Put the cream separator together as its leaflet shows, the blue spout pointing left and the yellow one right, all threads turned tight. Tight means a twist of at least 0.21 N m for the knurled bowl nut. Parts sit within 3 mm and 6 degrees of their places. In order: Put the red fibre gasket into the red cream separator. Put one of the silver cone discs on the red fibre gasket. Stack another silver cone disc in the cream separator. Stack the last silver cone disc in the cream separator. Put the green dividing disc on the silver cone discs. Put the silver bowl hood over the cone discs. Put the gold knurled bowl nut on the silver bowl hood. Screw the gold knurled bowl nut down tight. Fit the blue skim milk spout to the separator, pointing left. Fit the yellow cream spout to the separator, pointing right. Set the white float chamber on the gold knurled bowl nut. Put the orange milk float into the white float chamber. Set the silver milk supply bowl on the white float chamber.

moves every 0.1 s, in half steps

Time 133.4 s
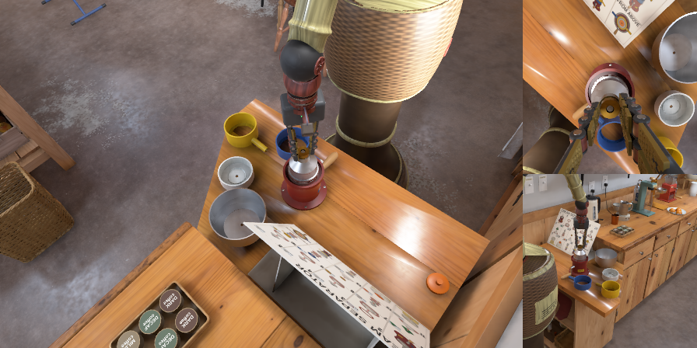C556 R510674385500600500401500489030e547521437

hold
hold
hold
hold
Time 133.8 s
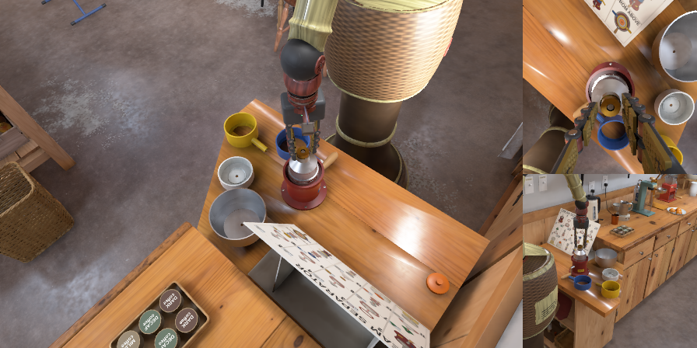C556 R510673386500600500401500489039e547521437

R500498500500492500500
R500498500500460500500
R500498500500428500500
R502498502498410500500
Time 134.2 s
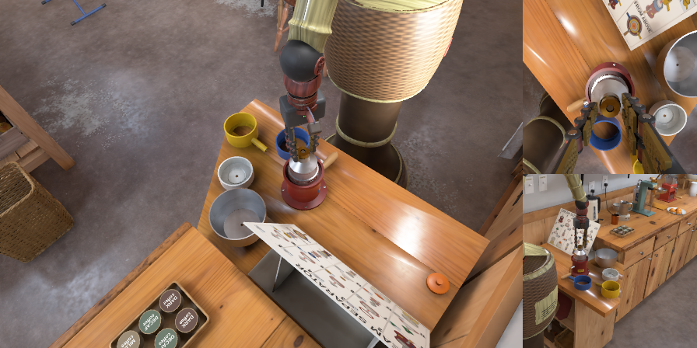C556 R509674385500600501407500463039e547521437

R502496502498406500500
R502496504500404500500
R500496502500404500500
R500498502500404500500
